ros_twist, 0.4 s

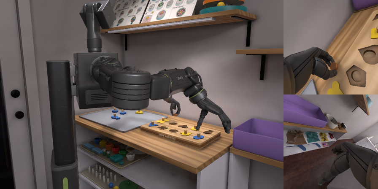R 402 -399 218, 0 1 -100, 85 -52 0, 81, tips 13 -10 103, 18 89 104, 3 90 105, -11 90 102, -24 88 86. L 598 249 88, 0 1 -100, -99 -13 0, 19, tips 12 -24 104, 20 -57 105, 5 -54 105, -9 -36 47, -18 -35 43. Base. Camera -88 -1034 480, 33 93 -18, 94 -33 -1

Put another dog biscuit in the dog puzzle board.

right_twist: {linear: {x: 0.000, y: -0.002, z: -0.001}, angular: {x: 0.00, y: 0.00, z: 0.00}}
right_gripper: {position: 0.081}
right_thumb: {thumb_x: 0.000, thumb_y: 0.000, thumb_z: 0.000}
right_index: {index_x: 0.000, index_y: 0.000, index_z: 0.000}
right_middle: {middle_x: 0.000, middle_y: 0.000, middle_z: 0.000}
right_ring: {ring_x: 0.000, ring_y: 0.000, ring_z: 0.000}
right_little: {little_x: 0.000, little_y: 0.000, little_z: 0.000}
left_twist: {linear: {x: -0.001, y: -0.189, z: -0.051}, angular: {x: -0.01, y: -0.01, z: -0.46}}
left_gripper: {position: 0.004}
left_thumb: {thumb_x: 0.002, thumb_y: 0.002, thumb_z: 0.002}
left_index: {index_x: 0.000, index_y: 0.000, index_z: 0.000}
left_middle: {middle_x: 0.000, middle_y: -0.003, middle_z: 0.004}
left_ring: {ring_x: 0.000, ring_y: 0.001, ring_z: 0.004}
left_little: {little_x: 0.000, little_y: 0.000, little_z: 0.003}
cmd_vel: {linear: {x: 0.000, y: 0.000}, angular: {z: 0.000}}
